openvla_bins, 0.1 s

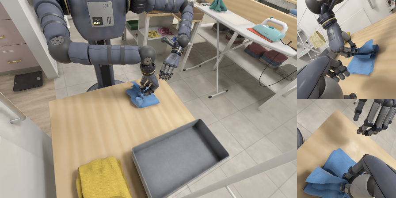R -32 -46 709, -50 68 53, 74 2 67, 0, tips 15 39 125, 21 53 126, 4 53 126, -13 48 123, -27 49 110. L 82 -136 787, -31 80 52, 35 -41 84, 40, tips 15 -19 124, 21 -74 125, 4 -75 126, -13 -75 121, -28 -76 109. Base. Camera 1389, 12 -62 -77

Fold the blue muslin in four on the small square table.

125 126 124 132 133 124 0 128 128 128 128 128 128 128 128 128 128 128 128 128 128 128 130 131 127 133 139 134 107 128 128 128 128 128 128 128 128 128 128 128 128 128 128 128 128 128 128
